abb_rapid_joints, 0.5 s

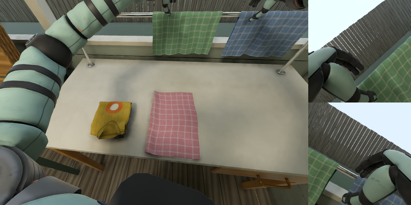R joints 80 46 -33 79 69 -66 59, 706 -140 1201, 44 38 -82, 87 6 49, 43, tips 13 12 105, 18 68 106, 3 67 105. L joints 87 51 -46 81 66 -66 67, 706 137 1200, 48 -24 -85, -86 6 -50, 43, tips 12 -11 104, 18 -67 105, 3 -67 105. Torso joints 244. Base. Head 17 46. Camera 138 22 1361, 57 21 -80, 29 -95 -4
T_ROB_R: MoveAbsJ [79.8,46.1,-32.7,79.4,68.9,-65.7,58.6], vmax, fine, tool0;
T_ROB_R: g_MoveTo 43.2;
T_ROB_R: Set_thumb [12.7,11.7,104.9];
T_ROB_R: Set_index [18.0,67.7,105.6];
T_ROB_R: Set_middle [3.3,67.3,105.4];
T_ROB_L: MoveAbsJ [86.9,50.6,-46.4,81.1,66.1,-65.7,67.1], vmax, fine, tool0;
T_ROB_L: g_MoveTo 43.2;
T_ROB_L: Set_thumb [12.1,-11.3,104.4];
T_ROB_L: Set_index [17.8,-67.0,105.3];
T_ROB_L: Set_middle [3.5,-67.2,105.3];
Set_torso [243.5];
Set_base [0.0,0.0,0.0];
Set_head [17.3,45.7];

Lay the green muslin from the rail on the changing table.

T_ROB_R: MoveAbsJ [79.8,46.2,-32.6,79.9,68.8,-65.9,59.0], vmax, fine, tool0;
T_ROB_R: g_MoveTo 43.5;
T_ROB_R: Set_thumb [12.9,12.2,104.9];
T_ROB_R: Set_index [17.9,67.1,105.6];
T_ROB_R: Set_middle [3.4,66.5,105.4];
T_ROB_L: MoveAbsJ [86.9,50.8,-46.4,81.5,66.2,-65.9,67.4], vmax, fine, tool0;
T_ROB_L: g_MoveTo 43.4;
T_ROB_L: Set_thumb [12.2,-11.1,104.4];
T_ROB_L: Set_index [17.8,-67.1,105.3];
T_ROB_L: Set_middle [3.5,-66.5,105.3];
Set_base [36.0,-45.4,9.2];
